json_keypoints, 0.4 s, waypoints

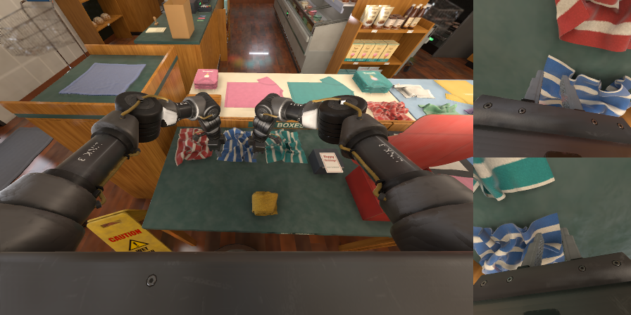R 608 -89 859, 1 11 -99, -100 0 -1, 32. L 621 86 857, -1 -12 -99, 100 -9 0, 30. Base. Head 0 54. Camera 124 0 1502, 58 0 -81, 0 -100 0
{"right": {"points": [607.4, -102.3, 978.1, 634.0, -88.9, 859.0, 582.5, -89.1, 858.7]}, "left": {"points": [621.8, 100.8, 976.3, 645.9, 84.2, 857.2, 595.9, 88.6, 857.0]}, "base": [0.0, 0.0, 0.000], "head": [-0.001, 0.950]}

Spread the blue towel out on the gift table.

{"right": {"points": [613.7, -98.6, 972.5, 640.4, -87.1, 853.3, 589.0, -84.7, 853.1]}, "left": {"points": [624.7, 95.0, 971.2, 649.1, 80.9, 851.9, 599.0, 83.6, 851.9]}, "head": [-0.002, 0.949]}
